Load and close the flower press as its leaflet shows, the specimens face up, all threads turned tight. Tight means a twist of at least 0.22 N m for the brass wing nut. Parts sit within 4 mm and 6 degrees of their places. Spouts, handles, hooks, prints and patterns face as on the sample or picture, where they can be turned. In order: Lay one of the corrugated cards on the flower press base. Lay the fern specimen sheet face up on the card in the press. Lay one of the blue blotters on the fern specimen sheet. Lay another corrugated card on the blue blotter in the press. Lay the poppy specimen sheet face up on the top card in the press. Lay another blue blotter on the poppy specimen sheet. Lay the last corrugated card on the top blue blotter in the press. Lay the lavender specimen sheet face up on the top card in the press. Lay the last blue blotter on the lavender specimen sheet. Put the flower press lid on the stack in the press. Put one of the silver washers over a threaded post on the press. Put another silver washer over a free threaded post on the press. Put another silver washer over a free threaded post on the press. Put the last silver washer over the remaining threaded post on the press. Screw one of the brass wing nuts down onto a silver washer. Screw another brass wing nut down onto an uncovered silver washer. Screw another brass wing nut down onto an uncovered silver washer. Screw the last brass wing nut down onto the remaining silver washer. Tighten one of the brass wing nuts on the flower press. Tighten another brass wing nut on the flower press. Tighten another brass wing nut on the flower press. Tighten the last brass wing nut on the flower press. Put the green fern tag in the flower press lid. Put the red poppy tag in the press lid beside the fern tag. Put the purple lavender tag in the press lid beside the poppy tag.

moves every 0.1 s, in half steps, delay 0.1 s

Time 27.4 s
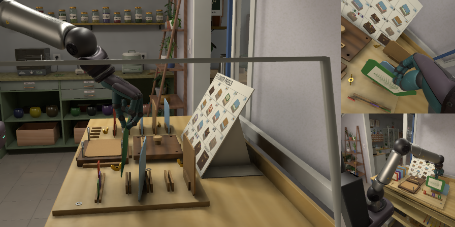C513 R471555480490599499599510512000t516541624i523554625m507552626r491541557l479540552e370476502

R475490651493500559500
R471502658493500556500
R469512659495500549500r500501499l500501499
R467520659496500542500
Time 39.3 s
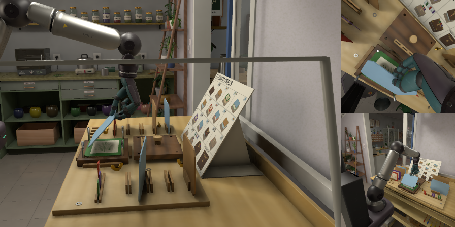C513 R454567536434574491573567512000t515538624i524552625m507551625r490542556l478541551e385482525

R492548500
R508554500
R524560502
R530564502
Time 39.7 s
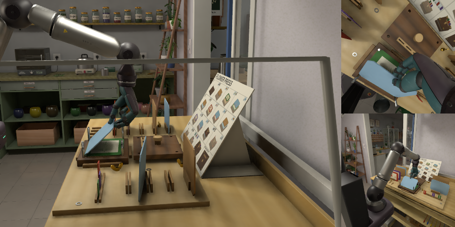C513 R454575537433574491573567513000t515538624i524552625m507551625r490542556l478541551e388484525

R530566502
R524562502
R517548500m499492496r500501500l500501500
R508532500
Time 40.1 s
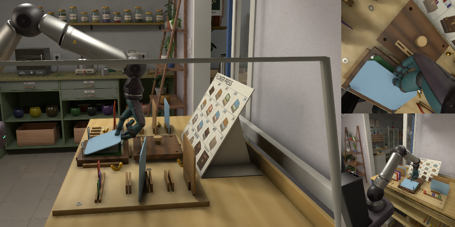C513 R459585537433574491573567513000t515538624i524554626m507552626r490542556l478541551e394490525

hold
hold
R499502499
hold
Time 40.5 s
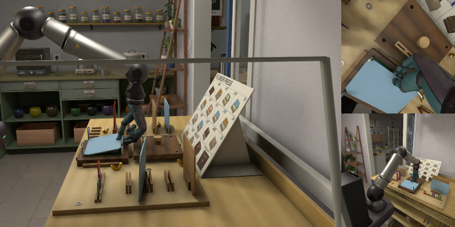C513 R459587537433574491573567513000t515538624i524554626m507552626r490543556l478542551e395491525

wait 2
Rt500505499i499496499m499495498
R501498499t499500500i500499500m500499500
R508498500t500498500i500502500m500502500
R516494499t500496500i500504499m500504499
R518476499500500492500t500493500i500509500m500511499r500499502l500499501
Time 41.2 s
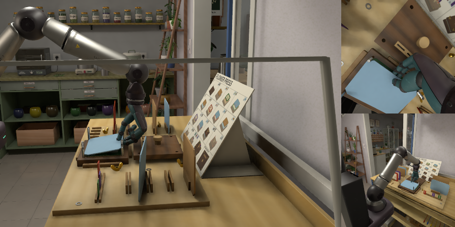C513 R460588537433574491573567513004t515536624i525556626m507555627r490543556l478542551e396492525

R517456500503502483500t500493500i499506499m500510498r500497503l501498505
R508432500503502472500t500498500i499503500m499505499r500498506l500499503
R503420500505502465500i499499500m499500500r500499504l501499505
R499434499502502470500i500499500m499498500r500500503l501499504
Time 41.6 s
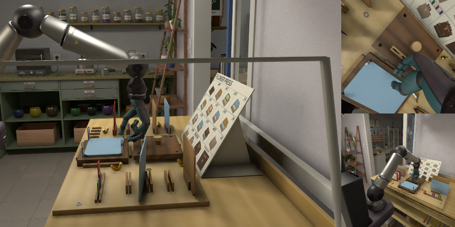C513 R463581538441581492579559514017t515531624i524563626m507564625r490540561l478540555e390486525

Rr500500502
Rr500500502l500499502
Rr500500502
Rr500500502l500500501
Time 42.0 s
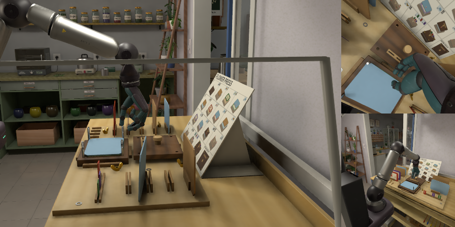C513 R464575538450586493585551514015t515532624i524562625m506562625r490540564l478539559e385482525

Rr500500502
R500494506501500499500t500496500i500505500m500504500
R504488521500500494500
R513474548500500489500t500496500
R521458583502502482500i500501500
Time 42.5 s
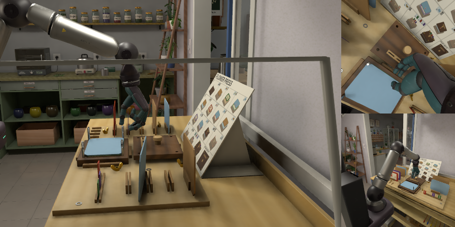C513 R464574539451587494586549514022t515528624i524566625m506566625r490540566l478539559e384482526

R530442612503502475500
R537432634505502470500
R539434648505502468500
R542446654504502466500
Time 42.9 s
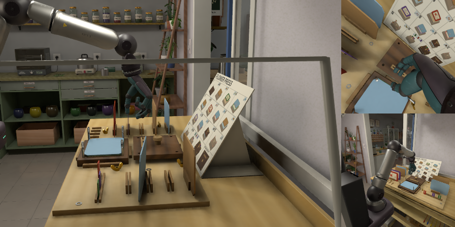C513 R470565558463593496592537514024t515527624i524566625m506566625r490540566l478539559e381480533

R542468657502504465500
R542492659504504463500
R542510659504502463500
R539520654504502466500
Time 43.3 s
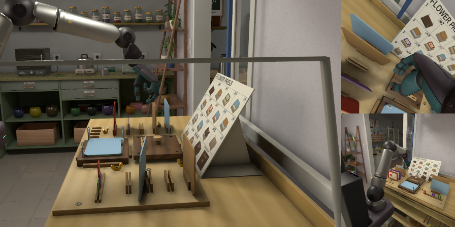C513 R478560584482598498598518512024t515527624i524566625m506566625r490540566l478539559e382483546

R534522631504502469500e514538575
R523518600503502477500
R514510561502500484500
R506504530
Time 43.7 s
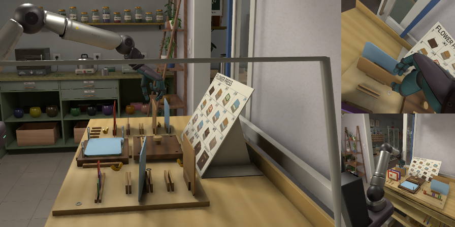C513 R483564605497600499599503511024t515527624i524566625m506566625r490540566l478539559e383488556

R501502510502500496500
R499500501
hold
hold
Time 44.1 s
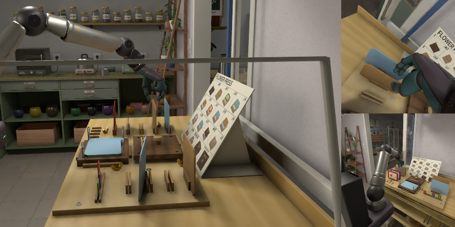C513 R484565608500600500599500511024t515527624i524566625m506566625r490540566l478539559e383489557

R499516499t500505500i500495500m500495500
R499530499
R497534497t500505500i500495500m500495500
R497524497t500504500i500495500m500495500
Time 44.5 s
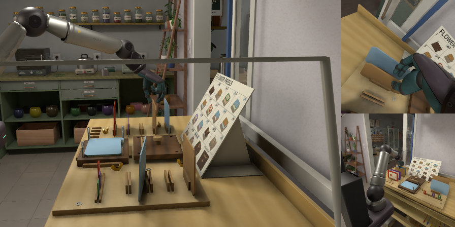C513 R484568608500600500599500511014t515532624i524562625m506561625r490540566l478539559e384490558

Rt500504500i500495500m500495500
Rt500504500i500494500m500495500
Rt500504500i500494500m500495500
Rt500504500i500494500m500495500
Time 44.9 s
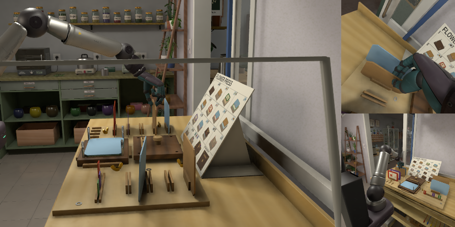C513 R484570608500600500599500511003t515537624i524555626m506555626r490540566l478539559e384490558

Rt500504500i500495500m500495500
Rt500503499i499498499m500499499
Rt500507497i498496498m500497498r500500498l501500499
Rt501512496i498495497m500496497r500500497l501500497
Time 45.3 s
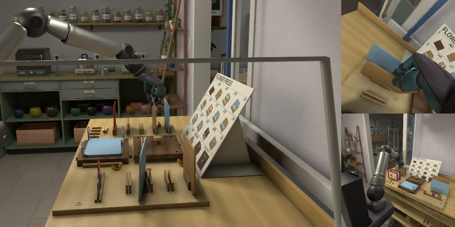C513 R484570608500600500599500511001t515537625i523552626m506553626r490540565l479539559e384490558

Ri499496497
Rt501512496r500500497l501500497
R497492497t501511496i499495497r500500497
R499482496l500500498
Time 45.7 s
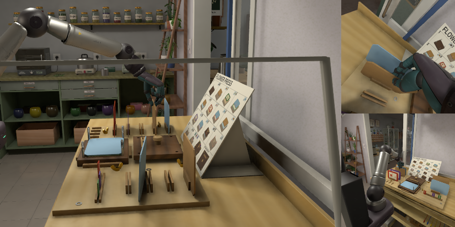C513 R484570608500600500599500511000t515539624i524553626m507554625r490540561l479539556e384490558

R500460492t501509497r500500497l500500498
R500436486
R498418472501500501500r500501497l500501498
R494412448500500506500
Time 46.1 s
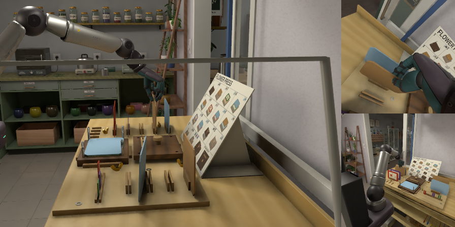C513 R484562606500600500599500511000t515539624i524553626m507554625r490540559l479540553e383488556

R489420416498500510500
R486432384500500514500r500501499l500501499
R482446360498500518500
R480454345498500521500
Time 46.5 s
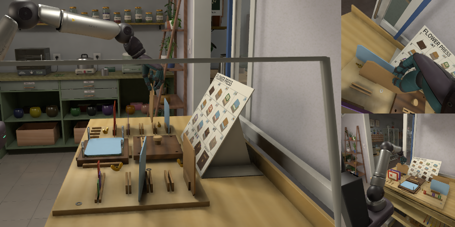C513 R483550590493600500599507511000t515539624i524553626m507554625r490541557l478541552e380482545

R475460341497498523500m499495498r499501499l500501499
R468470342498498527500
R455488349498500532500
R440510361496500542500
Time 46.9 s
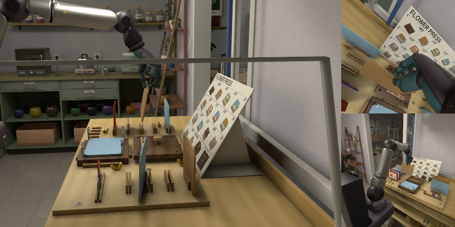C513 R478545564479598498597521511000t515539624i524553626m506553625r490542556l478542551e378478534

R424534377495500552500
R411556389494500561500
R409570405494500561500
R416576420494500555500
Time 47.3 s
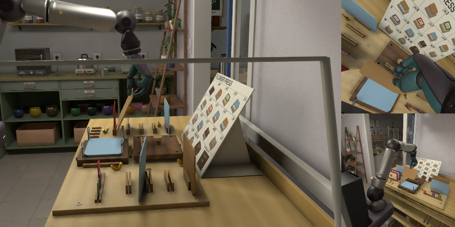C513 R464553545450587495586550510000t515539624i524553626m506553625r490542556l478542551e380479527

R434568439496500542500
R453554459497500528500
R472534477498500516500
R485518490
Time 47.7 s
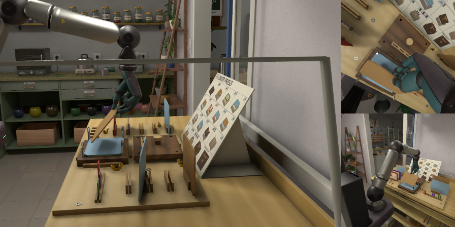C513 R455562537435575493575566509000t515539624i524553626m506553625r490542556l478542551e383481525

hold
hold
hold
R493508498499498501500
R489518500497496500500
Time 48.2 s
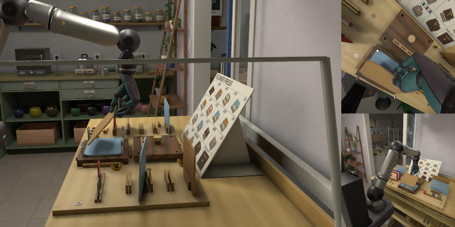C513 R454563536434575493574567509000t515539624i524553626m506553625r490542556l478542551e384481525

R483532500494494500500
R483542500494492500500
R496550501
R510556502497496500500
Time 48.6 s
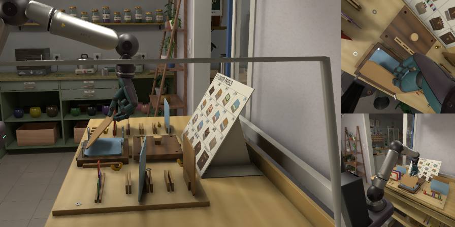C513 R452568536434574489574567509000t515539624i524553626m506553625r490542556l478542551e384481526

R524562502
R530564502
R530564502
R524562502
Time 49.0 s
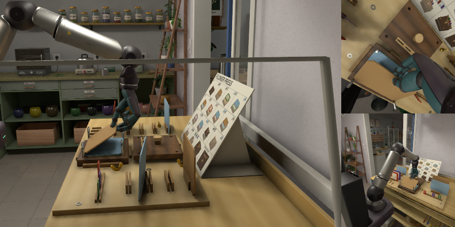C513 R456578537434574487573567509000t515539624i524554626m506554626r490542556l478542551e391487527

R517548500m500494496r500501500
R508532500
R504516499
hold
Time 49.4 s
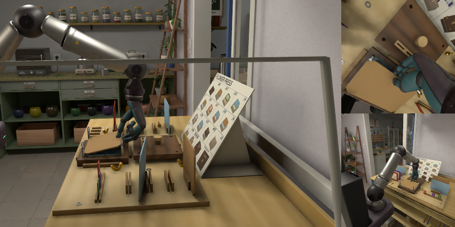C513 R459586537434574487573568509001t515539624i524555626m507555626r490543556l478542551e395491527

R499502499
hold
Rt502507498i498491497m499491496
hold
Rt501504499i499495498m499496498
Rt499500500i499500500m500501500
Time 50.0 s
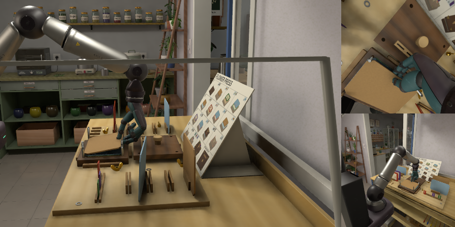C513 R459586537434574487573568509001t516539624i525556626m507555626r490543556l478542551e395491527

R504498499t500498500i500502500m500503500
R513498499t500496500i500504500m500504499
R518486499502500496500t500493500i500508499m500507499r500499502l500499501
R518468499502500487500t500492500i499506499m499505499r500499504l501498505
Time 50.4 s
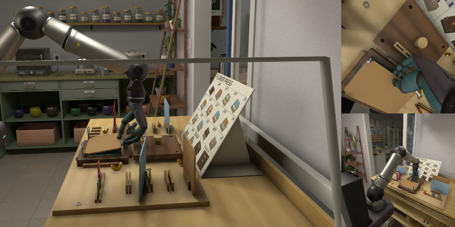C513 R461586537434574487574567509010t515535624i524561626m507560626r490542557l478542551e395492527

R513444499503502477500t500497500i499502499m499502499l500499503
R506422500506502466500r500499506l501499505
R500424500506502466500t500501501i500498500m500499500r500499505l501499504
R499448499r500499505
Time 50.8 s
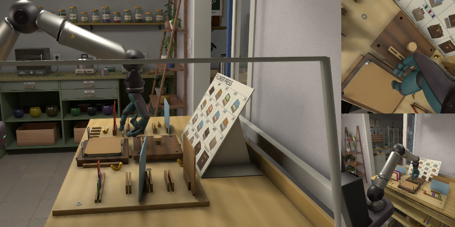C513 R463576537446584490583555511015t515532624i523563625m506562625r490541563l479540557e387484526

Rr500500502l500500502
Rr500500501
Rr500500501l500500501
hold
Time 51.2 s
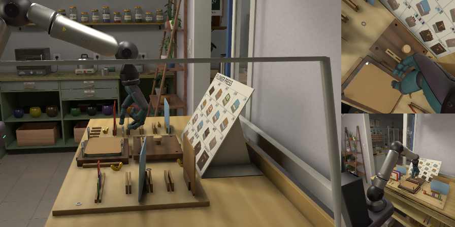C513 R464574537450586491585551511015t515532625i524562626m506562625r490541566l478539559e385482526

R496496501t500495500i500504500m500504500
R493494513502500496500
R489488529502500493500i500504500
R480478560502500484500
R470466590502500479500
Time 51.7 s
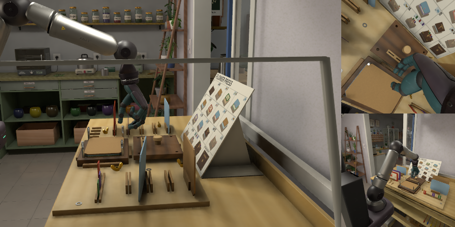C513 R463573540452587492587549511023t515527625i524566626m506566625r490540566l478539559e382480527

R460458618503502472500
R454454635505502468500
R451458646506502466500
R450466650508500465500
